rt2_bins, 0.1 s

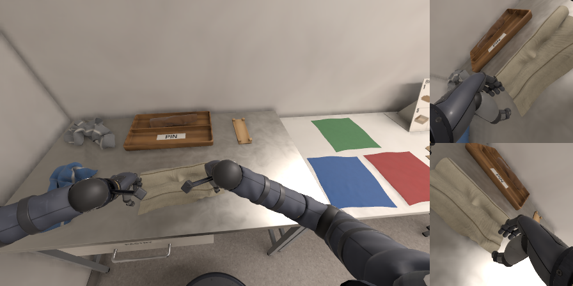R 450 -36 936, -1 -7 -100, 97 22 -3, 43, tips 15 18 124, 21 76 125, 4 76 126, -13 77 122, -27 79 109. L 433 244 934, -2 6 -100, -100 8 3, 44, tips 15 -17 124, 21 -76 126, 4 -76 125, -13 -77 122, -28 -78 109. Base. Head -6 46. Camera 130 -8 1481, 69 -7 -72, -10 -100 0

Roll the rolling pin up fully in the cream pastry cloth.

0 131 127 128 131 127 123 139 128 128 128 128 128 128 128 128 128 128 128 128 128 128 128 128 122 128 124 127 135 140 128 128 128 128 128 128 128 128 128 128 128 128 128 128 128 128 128 128 128 128
